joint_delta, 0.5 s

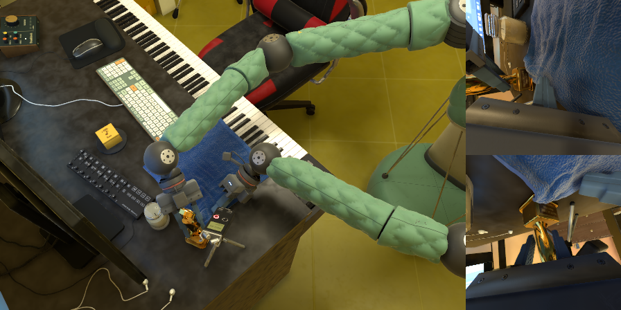R joints 72 45 -63 64 119 -72 -66, 1000 -348 70, 19 77 -62, -97 24 0, 35. L joints 84 -8 -96 69 -150 71 -4, 912 -372 17, 82 -9 -57, -57 7 -82, 0. Torso joints 498. Camera 1074 -8 993, -28 -42 -87, -76 64 -7

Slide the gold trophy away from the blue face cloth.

R510480490480499507503465 L495499499494508497495500
